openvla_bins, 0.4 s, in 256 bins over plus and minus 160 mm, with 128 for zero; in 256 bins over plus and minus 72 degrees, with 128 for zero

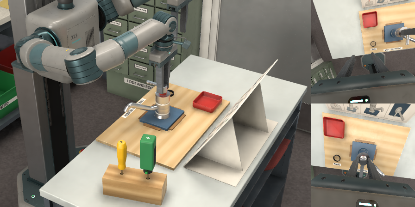R 26 -59 1913, -1 84 55, -50 47 -73, 31. L 91 -282 2058, -1 83 55, -50 48 -73, 63. Camera 1150, 1 -83 -55

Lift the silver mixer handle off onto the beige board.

121 121 123 128 128 128 0 129 128 128 128 128 128 126
